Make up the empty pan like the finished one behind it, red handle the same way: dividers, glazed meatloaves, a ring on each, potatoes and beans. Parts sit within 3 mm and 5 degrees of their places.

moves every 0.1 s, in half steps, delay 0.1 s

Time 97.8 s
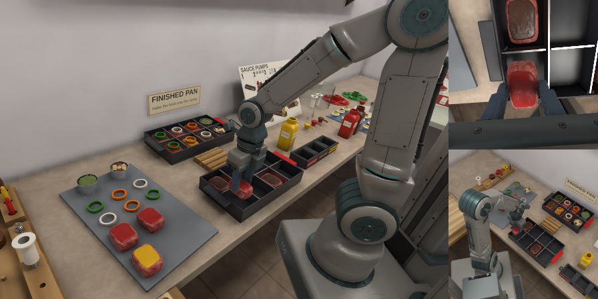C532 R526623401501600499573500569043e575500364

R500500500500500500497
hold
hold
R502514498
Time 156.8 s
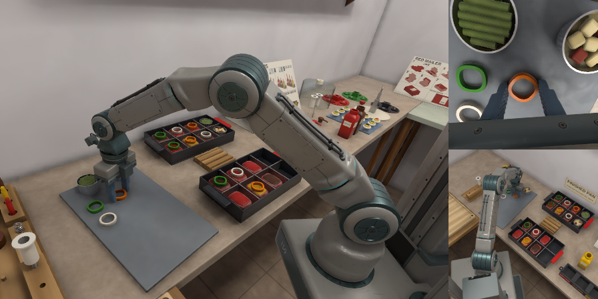C532 R438641400501600499541500591043e510539373

hold
R500492500
R500476500500500500497
R508452504500502500500
R524428509500506500500
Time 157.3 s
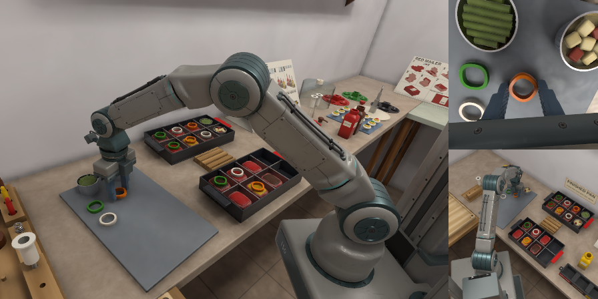C532 R438638401501600499541500591041e510538373

R547426520500510500500
R571440531500510500500
R590466540500510500500
R598484543500510500500
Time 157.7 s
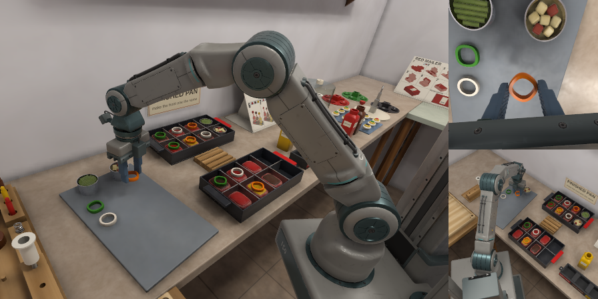C532 R449624405501600499546500589041e519528373

R600494543500510500500
R600498543500510498500
R600500545500512498500
R600500545500512500500
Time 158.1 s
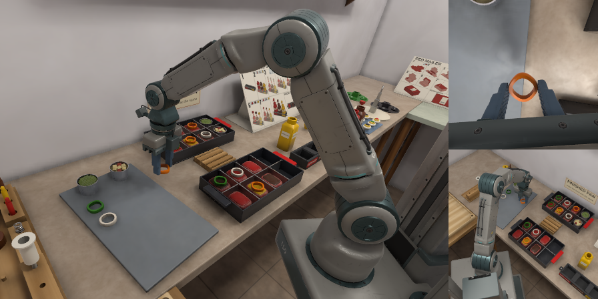C532 R470623414500600499553500585041e532518375

R600500543500510500500
R600500543500510498500
R598500543500510498500
R600500545500510500500
